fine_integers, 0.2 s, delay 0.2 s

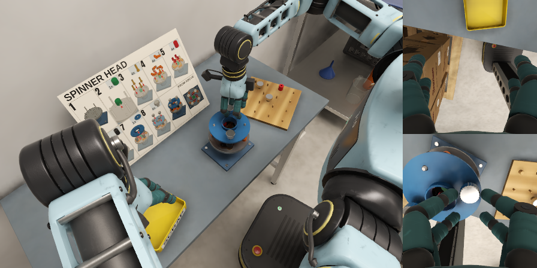R 401 -32 162, -8 -2 -100, 24 -97 0, 28, tips 19 -23 131, 19 22 131, -19 22 131, -19 -22 131. L 351 389 316, 0 0 -100, 0 -100 0, 112, tips 19 66 131, 19 -66 131, -19 -66 131, -19 66 131. Base. Camera 184 406 739, 36 -44 -82, -82 -57 -5
40103,-3182,16209,31056,3797,-1305,2850,1892,-2257,13134,1857,2212,13077,-1857,2218,13082,-1857,-2234,13065,35102,38942,31580,31398,-7,-36,11170,1858,6608,13105,1857,-6614,13101,-1857,-6612,13102,-1857,6609,13104,0,0,0

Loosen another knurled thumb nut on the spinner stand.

40202,-3302,16166,30910,4638,-1318,1877,1891,-2015,13089,1857,1599,13077,-1857,1600,13081,-1857,-1617,13066,35096,38934,31587,31407,-6,-44,11170,1858,6608,13105,1857,-6614,13101,-1857,-6612,13102,-1857,6609,13103,-3,2,1
